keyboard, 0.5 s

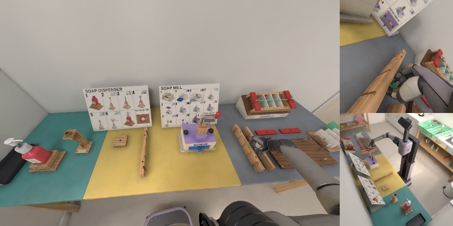R 505 645 340, 4 100 0, -2 0 100, 13, tips 13 26 104, 20 52 105, 5 52 105, -9 35 48. Base. Head -12 46. Camera 683, 0 72 70, 100 0 0

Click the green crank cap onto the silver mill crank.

> a65 r89 s3 q10 x13 thumb 0 6 -2 index 0 -2 0 middle 0 -2 -1 ring 0 1 -1
